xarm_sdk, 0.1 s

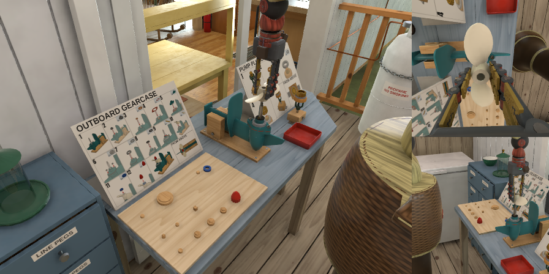R 580 -31 282, 0 0 -100, -97 -24 0, 38. Base. Camera -74 651 764, 67 -45 -60, -56 -83 0
arm.set_servo_cartesian([579.9, -30.6, 282.1, 179.8, 0.1, -75.9])
arm.set_gripper_position(245)
base.move(0.0, 0.0, 0.0)

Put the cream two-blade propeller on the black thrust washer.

arm.set_servo_cartesian([579.7, -30.0, 279.9, 179.8, 0.1, -76.0])
arm.set_gripper_position(219)
